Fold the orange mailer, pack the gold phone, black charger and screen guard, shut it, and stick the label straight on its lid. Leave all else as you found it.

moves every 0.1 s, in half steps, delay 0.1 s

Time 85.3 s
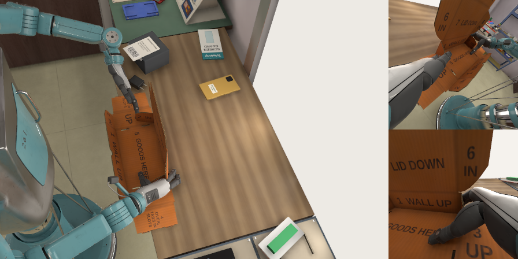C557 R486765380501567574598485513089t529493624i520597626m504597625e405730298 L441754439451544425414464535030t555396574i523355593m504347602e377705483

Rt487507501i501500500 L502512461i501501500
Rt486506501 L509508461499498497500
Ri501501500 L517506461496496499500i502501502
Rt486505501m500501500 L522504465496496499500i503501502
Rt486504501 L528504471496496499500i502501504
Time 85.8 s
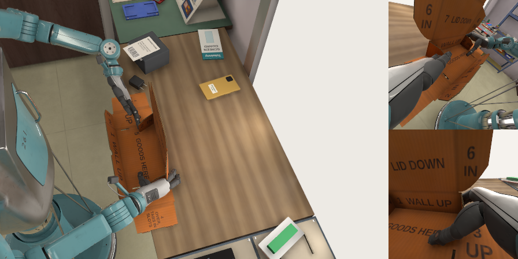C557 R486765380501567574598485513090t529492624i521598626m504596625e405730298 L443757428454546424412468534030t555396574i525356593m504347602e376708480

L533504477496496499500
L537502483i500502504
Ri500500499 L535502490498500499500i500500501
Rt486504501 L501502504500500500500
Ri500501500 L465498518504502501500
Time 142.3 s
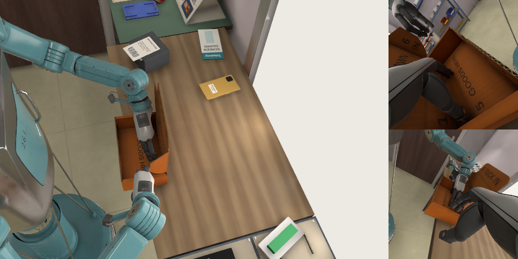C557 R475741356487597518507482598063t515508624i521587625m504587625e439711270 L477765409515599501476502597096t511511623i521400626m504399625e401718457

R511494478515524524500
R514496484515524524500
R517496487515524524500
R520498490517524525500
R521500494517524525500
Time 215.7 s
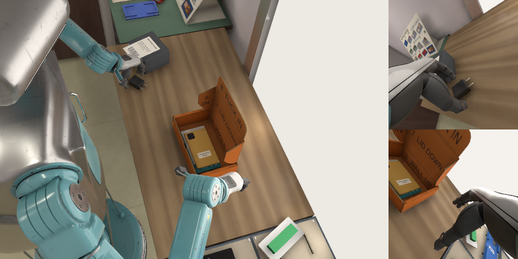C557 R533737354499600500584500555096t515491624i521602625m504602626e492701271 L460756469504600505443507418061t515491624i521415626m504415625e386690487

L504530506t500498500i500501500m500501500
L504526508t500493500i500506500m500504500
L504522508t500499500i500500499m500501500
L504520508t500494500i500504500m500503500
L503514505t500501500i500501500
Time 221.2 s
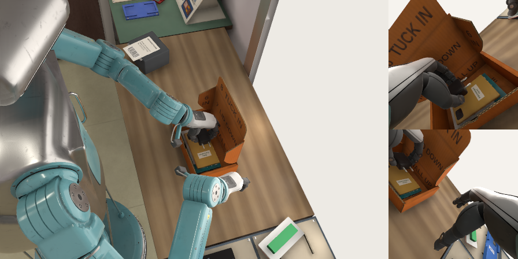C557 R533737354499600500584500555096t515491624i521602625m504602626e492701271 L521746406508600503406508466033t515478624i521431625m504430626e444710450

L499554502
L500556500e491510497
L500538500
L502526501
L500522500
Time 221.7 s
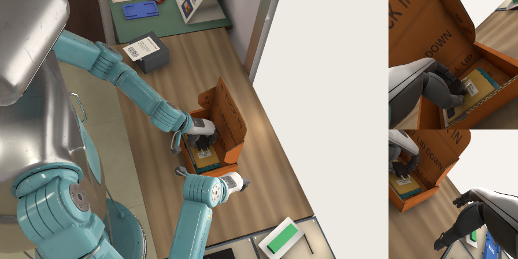C557 R533737354499600500584500555096t515491624i521602625m504602626e492701271 L521756406508600503406508466033t515478624i521431625m504430626e442712449

L498512499
hold
L500500500
hold
R501498498501500503500 Lt500490499i500505499m500503499
R506488489509498511500 Lt500497500i500502500m500501500
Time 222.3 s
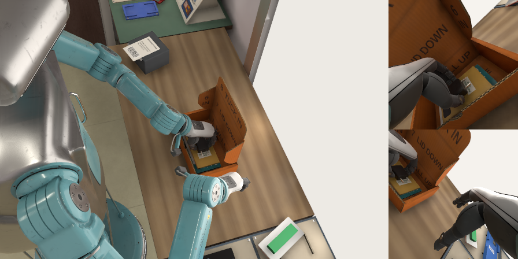C557 R533737354499600500584500555096t515491624i521602625m504602626e492701271 L521759406508600503406508466033t515478624i521431625m504430626e441713448

R513478481518498523500 Lt500501500i500499500m500499500
R516472476522498528500 Lt500501500i500499500m500499500
R516470476523498531500 Lt500502500i500498500m500498500
R516470478524496529500 Lt500502500i500498500m500497500
R516470478522496528500 L500494500t500505500i500494500m500493500
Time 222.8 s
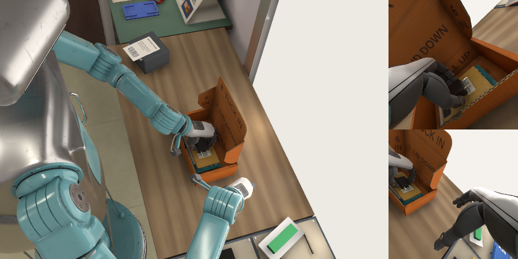C557 R535731350480597515582508557096t515491624i521602625m504602626e492694265 L521759406508600503406508466037t515480624i521429625m504428626e441713448

R516472476522498530500 L500468500498500506500t500510500i500488500m500489500
R516472478522498530500 L497440501496500511500t500515500i500484500m500485500
R515472482524496529500 L477430505496500511500t500518500i500482500m500483500
R514474484524496529500 L454434512497500508500i500487500m500487500
R515474488522494528500 L429448518498500506500e475496542
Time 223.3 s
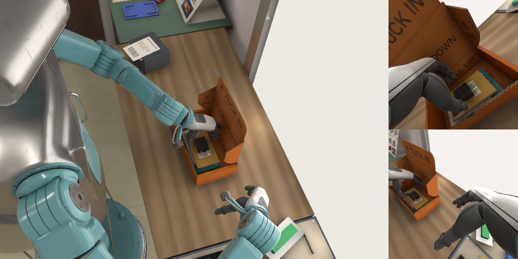C557 R539723345455583533576517562096t515491624i521602625m504602626e492690262 L519749406502600501406502466069t515495625i521411626m504411626e443710450

R515476492522494528500 L413462526i500497500e460498550
R515476499523492527500 L417476546499502502500m500499499e444496561
R516476503523492527500 L427484567500504500500e432488572
R515478507523490527500 L442490586500508500500
R514480509525488527500 L456496595499510502500
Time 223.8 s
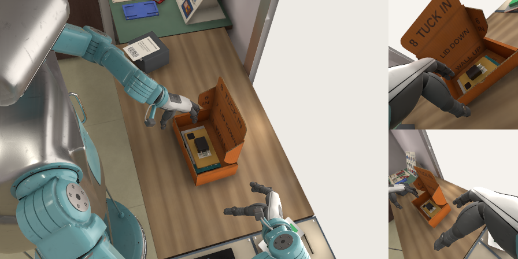C557 R542716343434560545567521571096t515491624i521602625m504602626e497693268 L499739416501600500405501468084t515503624i521403626m504404625e431709465

R515480513525488525500 L471498594494508500500
R516478516523488525500 L484500585484504497500
R516478516523488525500 L504500565475498494500
R513480517523488525500 L523502539470494490500
R515482518523488525500 L534502520466490489500
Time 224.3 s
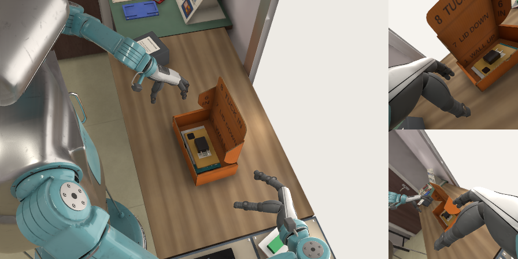C557 R545709347418532547554518582096t515491624i521602625m504602626e505695282 L493738438503599489404500473084t515503624i521404626m504404625e410699482

R514482515522490524500 L536504512465490491500
R507488511514494515500 L537504510465490491500
L537504508464490488500e494502500
L538504506464490488500
L534504507468490489500
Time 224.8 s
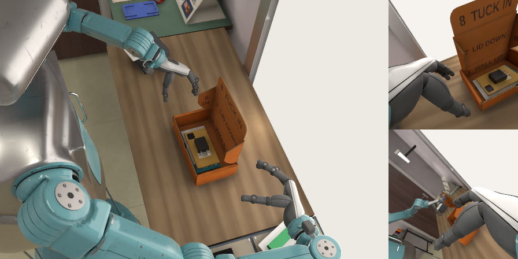C557 R547704350411511544545513588096t515491624i521602625m504602626e510693294 L503739441514590459406499465084t515503624i521404626m504404625e407698483

L522504505481494494500
hold
hold
hold
Rt505503501i500503499m500501500
Rt532521501i501511496m500509499
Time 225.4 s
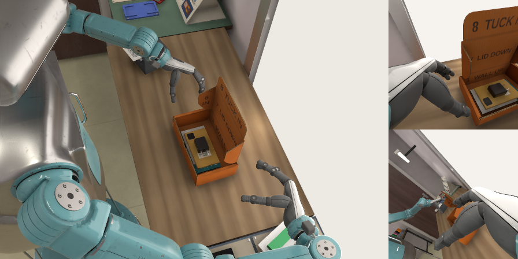C557 R547704350411511544545513588096t515491624i521602625m504602626e510693294 L508739441520582447408497461084t515503624i521404626m504404625e406700483

Rt555551489i504528485m500520497
Rt553577469i505535476m500541484
Rt519587454i505532474m500537482
Rt488568459i503517483m500528481
Ri501507492
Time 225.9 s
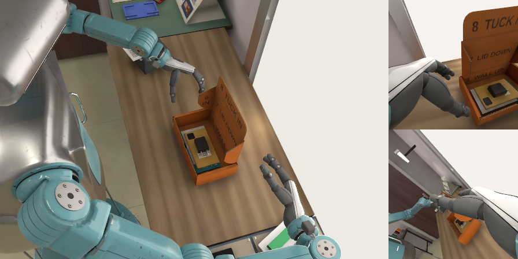C557 R547704350411511544545513588058t579565598i525636606m504640613e510693293 L508739441520582447408498461084t515503624i521404626m504404625e406700483

Rt486513492i500502497m500506494
Rt492505498i500501499
R492500518 L503506492
R477498551 L509516480
R463498574 L512524470
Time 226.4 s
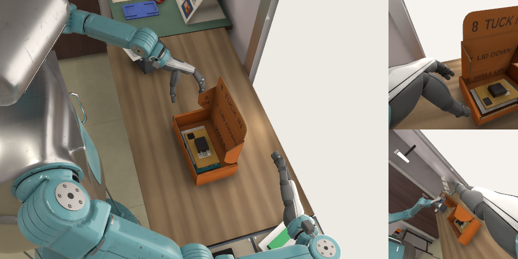C557 R547704351411511544546513588030t557603575i527643597m504653602e510694294 L508740441520582447408498461084t515503624i521404626m504404625e407700482

R458498581t500501499 L512526470
R460498582 L508526475
R460498582e488520517 L504526487
R469498563t501500500 L501524496
R484500530 L500522500
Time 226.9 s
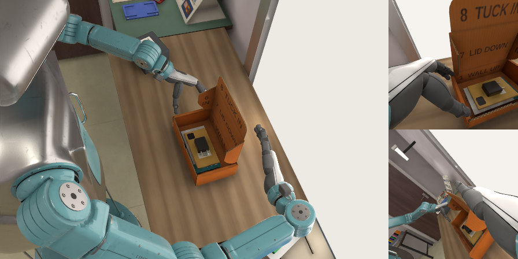C557 R537704372411511544545513588029t556604574i527643597m504653602e505701297 L510746434520582447408497461084t515503624i521404626m504404625e410705477

L500522500
Rt497501500 L500522500
R485500493499500497500t496501500 L498524499500500500500
R454502485499502491500t497501500 Lt497497500
R430508481499502483500t500500501 Lt495496500
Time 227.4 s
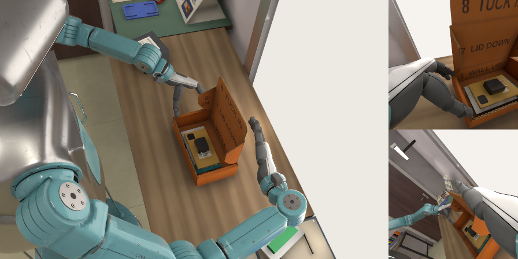C557 R533704376411512544545513588029t555604574i527643597m504653602e504703297 L511749435521582446408498461087t519506624i522404626m504404625e410706476

R423516485500502475500t502499500 Lt494495500i499500499
R425522490500502468500 L497520495t493494501
R427528491497500463500t501500500m501499501 Lt492494501
R432534490497500463500t499501500 Lt491493501i498500500
R433540493497500465500 Lt491492501
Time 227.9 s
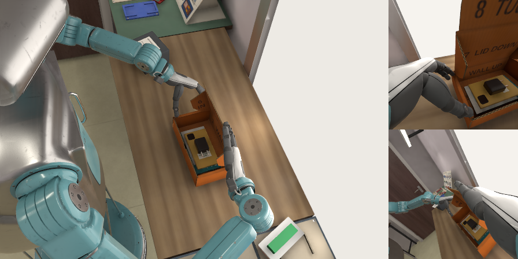C557 R514709372418534546550502587030t556604574i527643597m504654601e491708281 L511749435520581446408497461088t519506624i522403625m504404625e410706477

R433546499495500465500t499500500 Lt490491501
R435552506493498464500t498500500 Lt489491501i500500501
R437556511493498464500t501500500 Lt488490500
R441560514492498466500t501500500 Lt489491500i501501500
R444564515492500466500 Lt488490500
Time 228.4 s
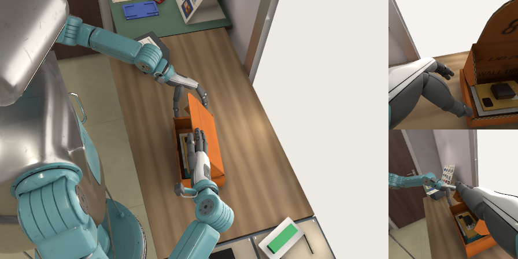C557 R497723372435562544548489587030t555604574i527644596m505654601e479710271 L511750434519581445408496461086t518505624i520403626m504404625e410706476

R450568517492500466500i500499501m499499502
R458566518494500468500t501500500i500499501 Lt487490500
R469560517494500473500m499498503
R476554515496500475500t499500500m500499501 Lt487490500
R480552515495500477500m500498502 Lt487490500
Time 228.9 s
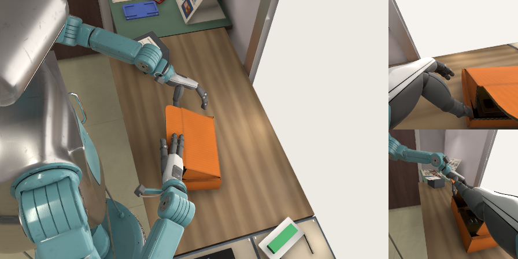C557 R486740376456580541545480587030t557604574i527643597m504655601e469714269 L511750434519581445408495461085t517504624i521404625m504404625e410706476

R483552513494500479500 Lt486489500
R486550516496500480500m500498502
R488550517496500480500m500497503 Lt486489500
R491552516494500479500m500497503 Lt486489500
R496540513495500484500m500497503
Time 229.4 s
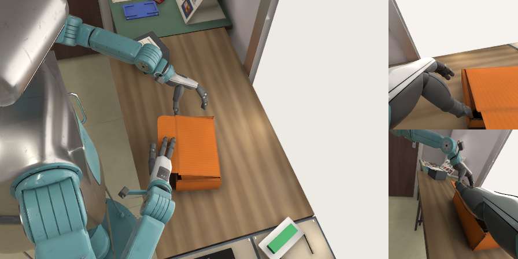C557 R482754380474589538540474588030t555604574i527643597m504654601e460719273 L511750434519581445408495461085t516504624i521404625m504404625e410706476

R497520508 Lt486489500
hold
Rm501498502
R502500501 Lt486488499
hold
Rm500498503
R506502502 Lt485488499
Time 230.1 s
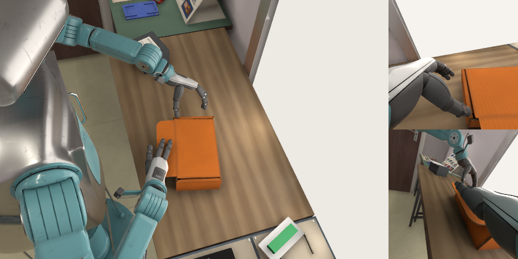C557 R481759381480591537539473588029t555604574i527643597m505652603e457720275 L511749434519581445408495461084t516503624i521404625m504404625e410706476

Rm500499502
Rm500500501
hold
Rm499500500
R500500500499502504500m499500500 L499516504t485488500
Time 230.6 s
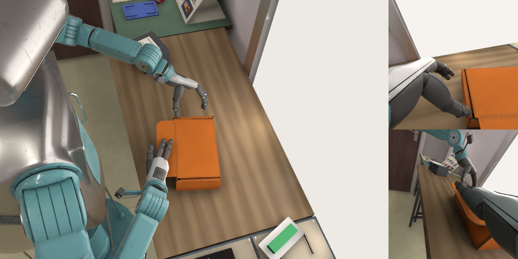C557 R482759381480591537538473588029t555604574i527643597m505653603e458720275 L511749434519581445408495461084t515503624i521404625m504404625e410706476

R492492497497506516500 L499500504
R483484494493512527500m499500499 L501484504503500497500
R477480492491516533500 L511466497496502505500t497496500
R476478490493516534500m499500499 L518460496488506517500t510507500
R478478491492514535500 L523470495483508526500t513510500
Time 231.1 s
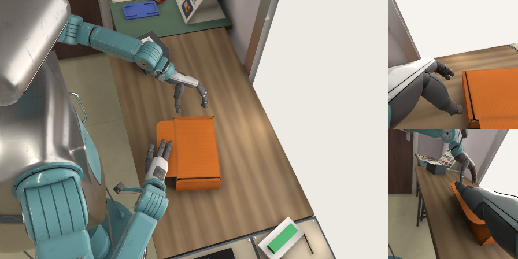C557 R478756380468588535549483586028t555604574i527643597m505652604e455721276 L511746434517581445408493461073t501492624i521404625m504404625e412705477

R482478492492514535500 L527480496481508532500
R483478494492516535500m498502496 L529484495481506532500t505504500
R485476493493516534500m498502495 L531484496481506532500t502502500
R487476494493514534500 L531486496481508532500
R489476494492514535500m499502494 L531488496481508532500
